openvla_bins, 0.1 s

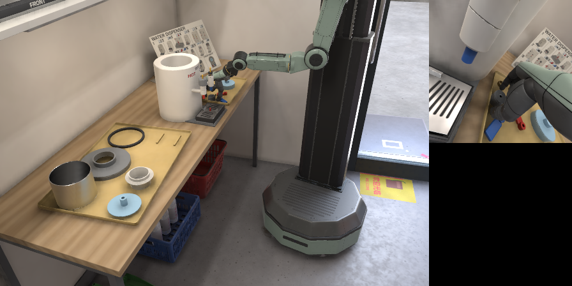R -14 -238 1913, -9 79 61, -86 -37 36, 33, tips 19 20 148, 19 92 150, 8 53 89, -13 49 80. Base. Camera 1683, -4 -83 -55

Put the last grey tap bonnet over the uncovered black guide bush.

128 128 128 128 128 128 70 128 129 128 128 127 128 128 128 128 128 128 128 128 128 128
